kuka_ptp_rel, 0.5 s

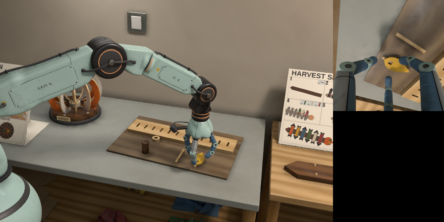R joints 50 63 54 5 59 -47, 417 -521 50, 0 0 -100, 100 -10 0, 56, tips 0 -37 146, 31 18 146, -31 18 146. Torso joints 307. Base. Camera -774 -700 831, 86 22 -45, 26 -97 3

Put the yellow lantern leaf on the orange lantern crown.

PTP_REL {A1 -0.06, A2 2.07, A3 0.02, A4 0.60, A5 -2.30, A6 -0.11}
GRIP(61.8)
SET_thumb({thumb_x 0.0, thumb_y -2.1, thumb_z 0.5})
SET_index({index_x 4.5, index_y 2.6, index_z 1.4})
SET_middle({middle_x -4.5, middle_y 2.4, middle_z 1.4})
